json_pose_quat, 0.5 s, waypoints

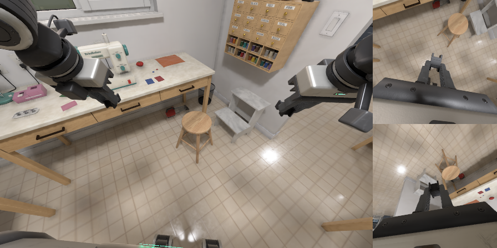R 386 -242 328, 42 0 -91, 0 100 0, 24. L 386 237 329, 42 0 -91, 0 -100 0, 24. Base. Head 4 48. Camera 119 5 541, 67 5 -74, 7 -100 0
{"right": {"position": [0.386, -0.242, 0.328], "rotation": [0.215, 0.000, 0.977, 0.000], "gripper": 0.024}, "left": {"position": [0.386, 0.237, 0.329], "rotation": [0.000, 0.976, -0.001, 0.216], "gripper": 0.024}, "base": [0.000, 0.000, 0.000], "head": [0.071, 0.837]}

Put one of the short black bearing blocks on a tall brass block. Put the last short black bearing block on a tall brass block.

{"right": {"position": [0.385, -0.241, 0.328], "rotation": [0.215, -0.001, 0.977, 0.000], "gripper": 0.000}, "left": {"position": [0.385, 0.238, 0.329], "rotation": [0.001, 0.976, 0.000, 0.216], "gripper": 0.000}, "base": [0.065, -0.001, -0.034]}
